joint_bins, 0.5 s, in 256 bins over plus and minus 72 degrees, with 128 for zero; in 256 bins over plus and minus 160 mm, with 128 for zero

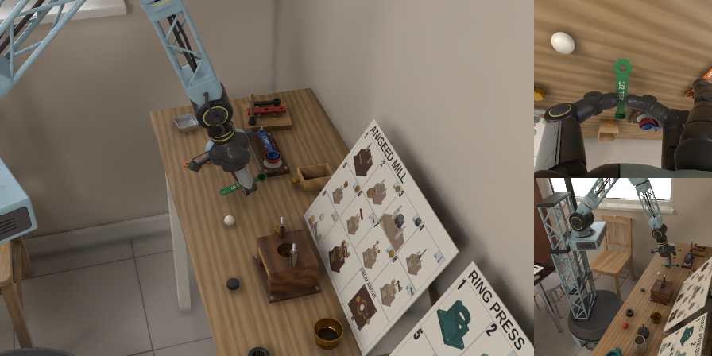R joints 16 40 6 121 9 3 -101, 677 -96 41, 30 2 -96, 17 98 7, 9, tips 0 -19 159, 30 114 165, 0 13 160, -30 114 165. Torso joints 570. Camera -76 -1192 1156, 46 61 -64, 80 -59 1

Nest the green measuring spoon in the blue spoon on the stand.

96 126 101 120 130 141 175 0 128 128 128 128 119 134 128 128 128 128 118 133 128
